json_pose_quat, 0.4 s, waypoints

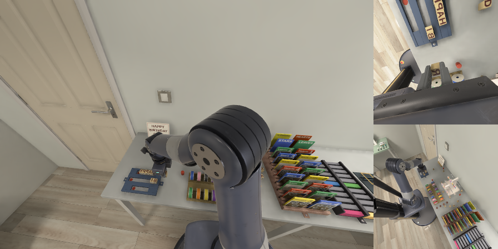R 329 306 143, 0 -1 -100, 100 -2 0, 21. Base. Camera 25 163 730, 76 7 -65, 10 -100 0
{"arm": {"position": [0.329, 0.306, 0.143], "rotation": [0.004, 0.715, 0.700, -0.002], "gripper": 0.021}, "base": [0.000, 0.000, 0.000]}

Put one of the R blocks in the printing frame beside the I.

{"arm": {"position": [0.335, 0.409, 0.105], "rotation": [-0.002, 0.727, 0.687, -0.004], "gripper": 0.000}}
